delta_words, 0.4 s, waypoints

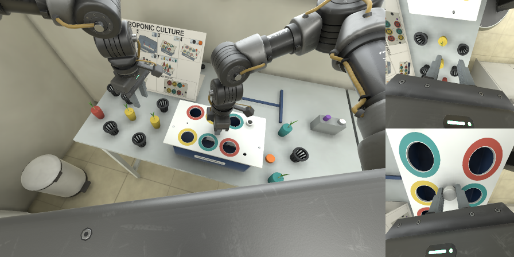R 92 566 320, 1 100 0, 2 0 -100, 27. L -174 449 365, 0 100 0, -39 0 -92, 38. Base. Camera 1531, 0 87 49, 100 0 0

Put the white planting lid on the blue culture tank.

R down 8 tipaway 0 open 14 L right 1 down 1 near 1 tipaway 0 B500500501
